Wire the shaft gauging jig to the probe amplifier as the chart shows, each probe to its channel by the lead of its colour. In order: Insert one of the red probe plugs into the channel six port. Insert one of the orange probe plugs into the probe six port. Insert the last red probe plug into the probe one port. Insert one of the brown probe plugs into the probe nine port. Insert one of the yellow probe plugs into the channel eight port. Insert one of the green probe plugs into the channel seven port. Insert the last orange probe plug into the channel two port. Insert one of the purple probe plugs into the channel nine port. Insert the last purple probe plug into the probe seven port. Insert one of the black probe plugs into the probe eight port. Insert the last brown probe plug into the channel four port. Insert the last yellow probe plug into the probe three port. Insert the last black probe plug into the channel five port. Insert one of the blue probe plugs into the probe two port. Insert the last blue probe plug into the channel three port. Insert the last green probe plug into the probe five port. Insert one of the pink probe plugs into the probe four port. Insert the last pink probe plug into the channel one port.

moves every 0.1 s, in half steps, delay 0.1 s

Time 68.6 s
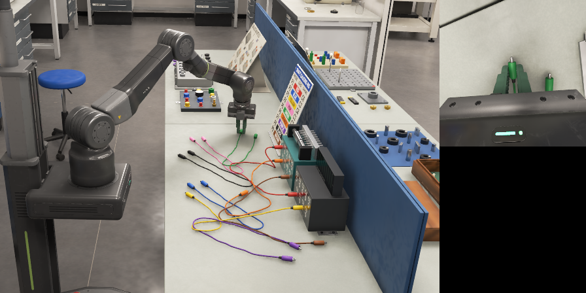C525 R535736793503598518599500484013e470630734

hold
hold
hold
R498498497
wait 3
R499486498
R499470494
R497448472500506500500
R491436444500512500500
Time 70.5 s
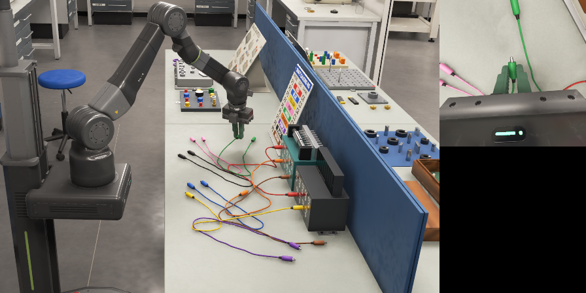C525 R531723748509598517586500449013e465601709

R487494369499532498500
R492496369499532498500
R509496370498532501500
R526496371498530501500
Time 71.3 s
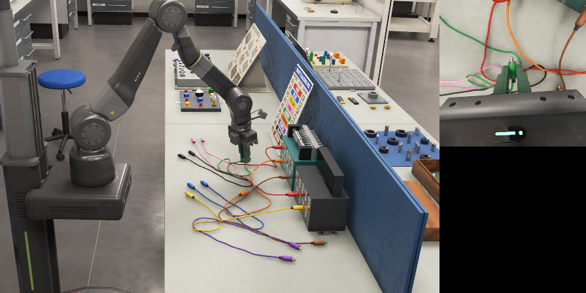C525 R537722693516598511554501416013e468593683

R554496382498530501500
R553496380500530500500
R555496379499530498500
R555496379499530498500
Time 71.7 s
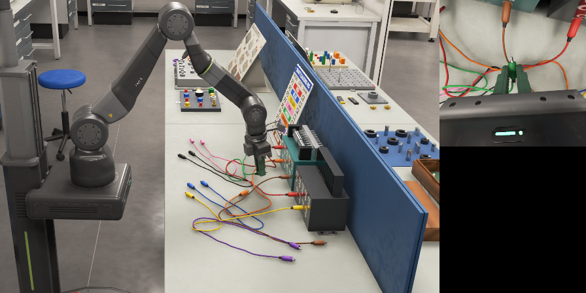C525 R549721668517598507534501406013e475596671

R557502383497530499500
R558510392499528498500
R552526428499518498500
R542538465500510500500
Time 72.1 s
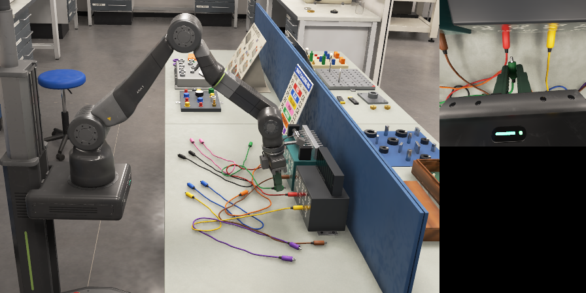C525 R561722644519598503513500401013e483602660

R527534490
R514520501
R506506501
R501502502
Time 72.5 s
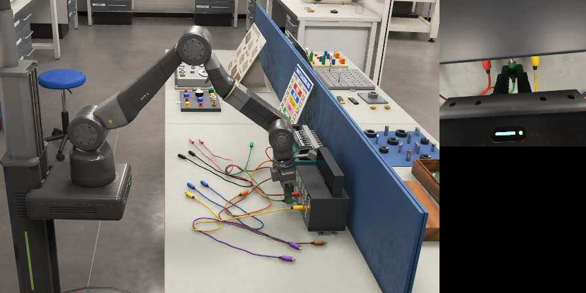C525 R568729639519598502508500400013e490610657

R498500501
hold
hold
hold
R498498501
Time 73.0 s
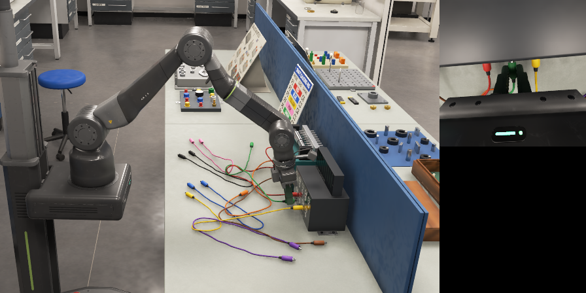C525 R568729639519598502508500400013e490610657

R498498504
hold
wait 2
R500498500
R506498501498500501500
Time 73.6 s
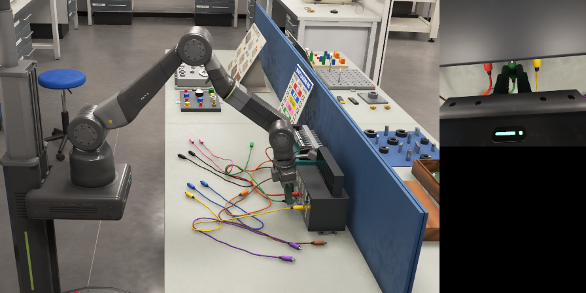C525 R568729639519598502508500400013e490610658

R510500501
R510500501
R510498501
R510496501
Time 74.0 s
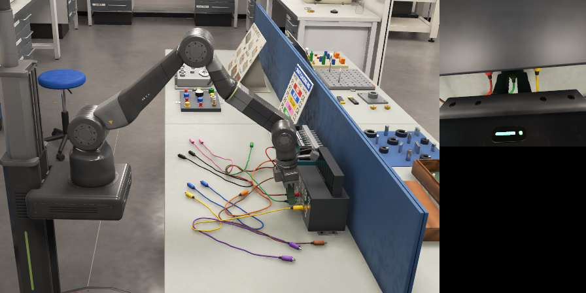C525 R570730640518598501508500400013e491611658

R513498502
R514498501
R517498501
R517498501
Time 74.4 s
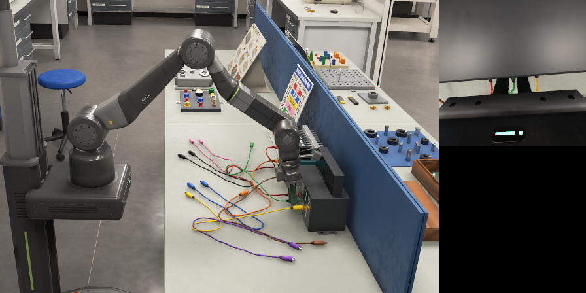C525 R571729640517599501508500400013e492613658

hold
hold
R503498501
R498498501
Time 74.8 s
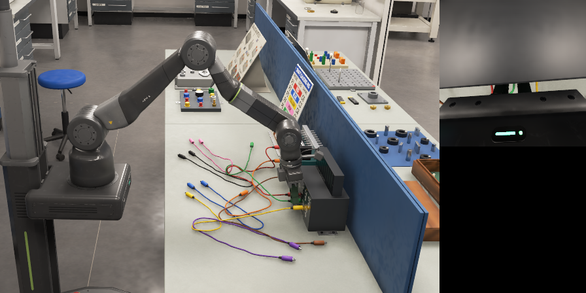C525 R573729640517599501508500400013e493614658

R496498500
hold
R496498500
hold
